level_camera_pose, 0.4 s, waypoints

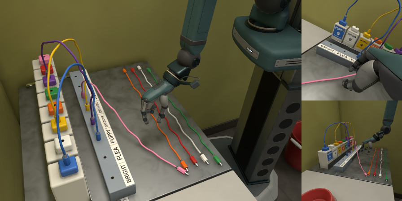R 14 613 642, -4 95 -31, -96 -13 -25, 14, tips 15 26 124, 15 68 126, 6 43 74. Base. Camera 726, 1 64 77, 100 -1 0
R503653410496595469404487475014t500500500i500500500m500500500 B500500500

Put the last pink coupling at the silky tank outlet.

R517656389502599489421495438014t499500500
